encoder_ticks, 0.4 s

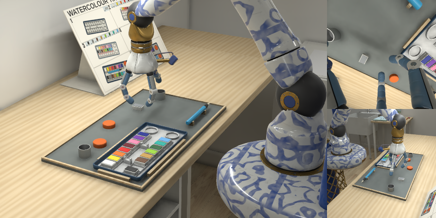R joints 14 32 1 95 -1 54 -105, 536 -110 68, -1 0 -100, -5 100 0, 100, tips 0 -112 126, 24 15 147, -30 17 147. Torso joints 527. Base. Camera -178 1164 716, 41 -81 -42, -89 -45 0
2202,2413,2058,3124,2039,2663,848,100,0,-112,126,24,15,147,-30,17,147,527,0,0,2048

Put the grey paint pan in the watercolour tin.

2235,2504,2032,2983,2054,2707,787,100,0,-112,126,24,14,147,-30,17,147,527,0,0,2048
